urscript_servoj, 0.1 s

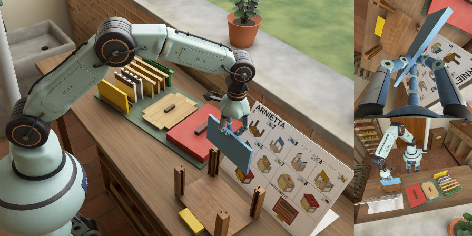R joints 16 37 70 2 69 -31, 578 -164 291, -1 1 -100, 97 26 -1, 10, tips 0 -12 148, 11 8 147, -12 8 147. Torso joints 315. Base. Camera 102 -924 1131, 27 70 -66, 93 -36 0
servoj([0.2804, 0.6540, 1.2196, 0.0288, 1.2013, -0.5497])
rq_move(236)
set_thumb([0.000, -0.012, 0.148])
set_index([0.011, 0.008, 0.147])
set_middle([-0.012, 0.008, 0.147])
set_torso([0.315])
set_base([0.000, 0.000, 0.0000])

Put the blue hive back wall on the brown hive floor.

servoj([0.3276, 0.7222, 1.1037, 0.0310, 1.2414, -0.5962])
rq_move(255)
set_thumb([0.000, 0.010, 0.134])
set_index([0.001, -0.009, 0.138])
set_middle([-0.003, -0.008, 0.139])
